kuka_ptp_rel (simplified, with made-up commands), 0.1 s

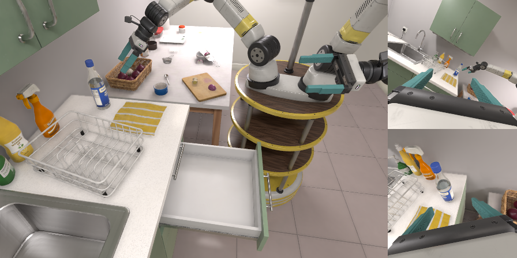R joints -67 -42 -93 99 96 -45 50, 443 -733 1099, 42 -54 -73, -78 -62 1, 110. L joints 13 9 1 126 83 79 61, 515 8 1225, 26 -96 -7, -91 -27 30, 110. Camera 1232 -96 1579, -69 -26 -68, -35 94 -1

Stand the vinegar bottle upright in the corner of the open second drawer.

R: PTP_REL {A1 -4.77, A2 -1.49, A3 -1.98, A4 -4.78, A5 1.29, A6 -2.99, A7 -1.07}
